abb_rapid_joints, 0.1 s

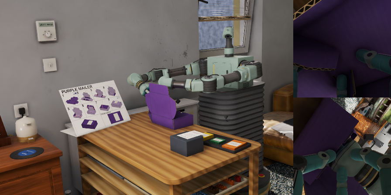R joints 79 42 -74 66 -75 101 67, 549 -162 880, -20 83 -52, -12 51 85, 28, tips 0 -20 146, 20 12 146, -20 11 147. L joints 82 -5 -83 59 -136 110 115, 555 -87 761, 0 -4 -100, 4 100 -4, 50, tips 0 33 144, 28 -17 145, -29 -17 146. Torso joints 211. Base. Camera 1780 1462 1312, -56 -80 -20, -81 58 -6
T_ROB_R: MoveAbsJ [78.6,41.8,-74.1,66.5,-74.8,101.0,67.3], vmax, fine, tool0;
T_ROB_R: g_MoveTo 28.2;
T_ROB_R: Set_thumb [0.0,-19.8,145.6];
T_ROB_R: Set_index [20.1,11.5,146.4];
T_ROB_R: Set_middle [-20.3,11.3,146.9];
T_ROB_L: MoveAbsJ [81.7,-4.6,-82.7,58.7,-135.6,109.6,114.9], vmax, fine, tool0;
T_ROB_L: g_MoveTo 50.3;
T_ROB_L: Set_thumb [0.0,33.0,143.9];
T_ROB_L: Set_index [28.3,-17.1,145.4];
T_ROB_L: Set_middle [-28.6,-17.2,145.7];
Set_torso [210.6];
Set_base [0.0,0.0,0.0];

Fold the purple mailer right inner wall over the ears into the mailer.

T_ROB_R: MoveAbsJ [77.7,41.4,-72.8,67.5,-73.5,98.8,69.8], vmax, fine, tool0;
T_ROB_R: g_MoveTo 30.4;
T_ROB_R: Set_thumb [0.0,-23.8,146.6];
T_ROB_R: Set_index [19.6,11.4,146.5];
T_ROB_R: Set_middle [-19.8,10.9,146.9];
T_ROB_L: MoveAbsJ [79.8,-4.2,-81.9,58.5,-135.6,107.5,114.9], vmax, fine, tool0;
T_ROB_L: g_MoveTo 56.8;
T_ROB_L: Set_thumb [0.0,36.7,146.6];
T_ROB_L: Set_index [31.6,-17.9,146.2];
T_ROB_L: Set_middle [-31.4,-18.4,146.4];
Set_base [-0.1,0.0,0.0];
